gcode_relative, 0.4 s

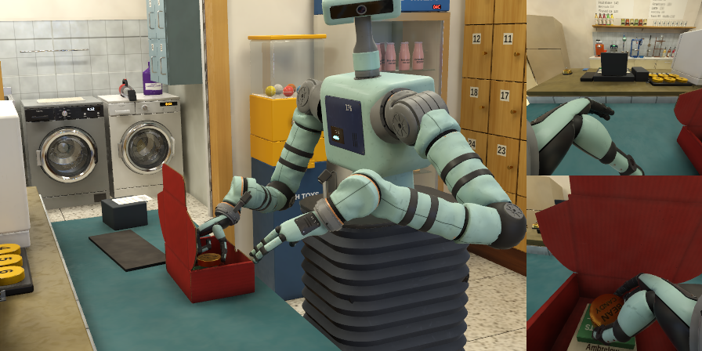R 462 11 66, 16 62 -77, 97 -24 0, 35, tips 13 7 105, 13 71 106, 5 38 53. L 421 326 180, 24 -66 -71, -94 -35 0, 81, tips 13 10 103, 18 -89 104, 3 -90 105. Base. Camera 874 1444 588, -35 -91 -21, -93 37 -2

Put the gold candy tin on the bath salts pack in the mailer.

T1 G91 G1 X0.2 Y2.0 Z-15.1 A0.0 B0.0 C0.0 S20.4
T1 M100 (thumb) -0.6 -16.1 2.2
T1 M100 (index) -1.5 15.8 3.0
